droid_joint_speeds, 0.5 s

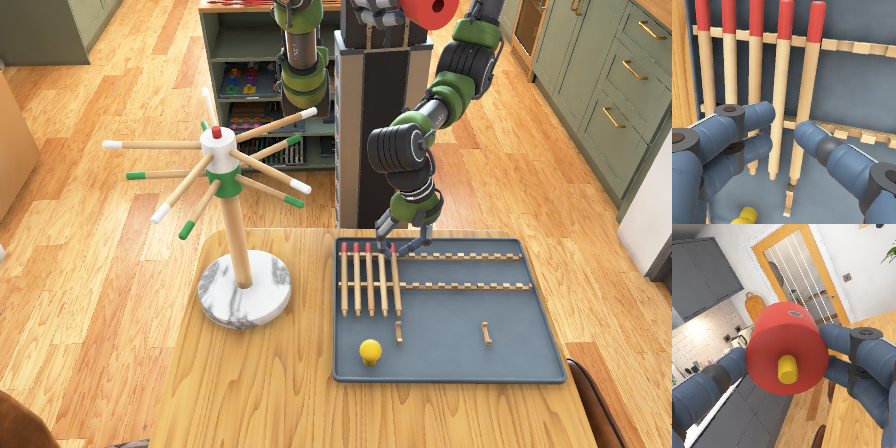R joints 6 19 136 69 -62 80, 618 -145 1549, 97 25 6, 26 -89 -38, 42, tips 0 -29 144, 12 30 147, -12 30 147. L joints -37 30 70 -25 -111 -69, 537 -105 1041, -4 -22 -97, 15 96 -23, 13, tips 0 15 145, 12 -14 146, -12 -14 147. Torso joints 816. Base. Camera 1197 -316 1762, -71 10 -69, 14 99 0

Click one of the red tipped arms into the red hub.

[0.03, 0.00, 0.00, 0.04, -0.01, -0.01, 0.78, 0.000, -0.002, 0.002, 0.000, 0.000, 0.000, 0.000, 0.000, 0.000, -0.01, 0.01, -0.02, 0.00, 0.00, 0.02, 0.90, 0.000, 0.000, 0.000, 0.000, 0.000, 0.000, 0.000, 0.000, 0.000, 0.000, -0.001, 0.000, 0.000]
